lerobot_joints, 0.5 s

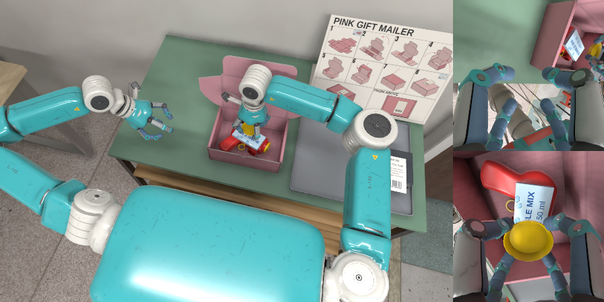R joints 95 25 -72 86 -86 92 -41, 442 1 939, 0 0 -100, 51 -86 0, 50, tips 0 -31 123, 32 0 123, 0 32 123, -32 0 123. L joints 48 95 -35 134 -67 57 25, 362 252 985, 20 -54 -82, 86 -30 41, 47, tips 0 30 123, 30 0 124, 0 -30 123, -31 0 124. Torso joints 380. Base. Camera -26 -52 1723, 42 12 -90, 24 -97 -2
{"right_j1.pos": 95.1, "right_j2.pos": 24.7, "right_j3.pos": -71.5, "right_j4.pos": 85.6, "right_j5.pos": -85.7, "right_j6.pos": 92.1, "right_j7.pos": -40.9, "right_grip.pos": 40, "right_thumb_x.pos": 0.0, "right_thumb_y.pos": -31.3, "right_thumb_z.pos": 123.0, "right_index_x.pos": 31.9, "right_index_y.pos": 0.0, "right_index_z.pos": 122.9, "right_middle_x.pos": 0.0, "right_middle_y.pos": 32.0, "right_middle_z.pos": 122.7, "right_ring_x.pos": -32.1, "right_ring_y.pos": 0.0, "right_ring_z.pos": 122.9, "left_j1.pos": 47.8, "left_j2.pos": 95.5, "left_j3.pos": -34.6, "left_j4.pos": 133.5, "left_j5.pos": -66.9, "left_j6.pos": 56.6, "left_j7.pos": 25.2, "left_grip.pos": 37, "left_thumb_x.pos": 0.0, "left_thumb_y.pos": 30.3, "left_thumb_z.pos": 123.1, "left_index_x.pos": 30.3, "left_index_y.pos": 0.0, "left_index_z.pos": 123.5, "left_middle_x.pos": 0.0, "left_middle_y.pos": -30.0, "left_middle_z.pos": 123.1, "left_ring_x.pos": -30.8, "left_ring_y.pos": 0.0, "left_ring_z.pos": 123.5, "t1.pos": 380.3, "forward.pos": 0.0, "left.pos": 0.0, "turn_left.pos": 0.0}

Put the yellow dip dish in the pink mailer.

{"right_j1.pos": 95.2, "right_j2.pos": 23.9, "right_j3.pos": -71.6, "right_j4.pos": 84.6, "right_j5.pos": -86.0, "right_j6.pos": 91.8, "right_j7.pos": -41.6, "right_grip.pos": 28, "right_thumb_x.pos": 0.0, "right_thumb_y.pos": -20.3, "right_thumb_z.pos": 119.6, "right_index_x.pos": 15.2, "right_index_y.pos": 0.0, "right_index_z.pos": 117.5, "right_middle_x.pos": 0.0, "right_middle_y.pos": 15.4, "right_middle_z.pos": 117.4, "right_ring_x.pos": -15.4, "right_ring_y.pos": 0.0, "right_ring_z.pos": 117.5, "left_j1.pos": 47.8, "left_j2.pos": 95.5, "left_j3.pos": -34.6, "left_j4.pos": 133.5, "left_j5.pos": -66.8, "left_j6.pos": 56.6, "left_j7.pos": 25.2, "left_grip.pos": 37, "left_thumb_x.pos": 0.0, "left_thumb_y.pos": 30.4, "left_thumb_z.pos": 123.7, "left_index_x.pos": 30.2, "left_index_y.pos": 0.0, "left_index_z.pos": 123.6, "left_middle_x.pos": 0.0, "left_middle_y.pos": -29.7, "left_middle_z.pos": 123.0, "left_ring_x.pos": -31.2, "left_ring_y.pos": 0.0, "left_ring_z.pos": 123.6, "t1.pos": 380.3, "forward.pos": 0.0, "left.pos": 0.0, "turn_left.pos": 0.0}
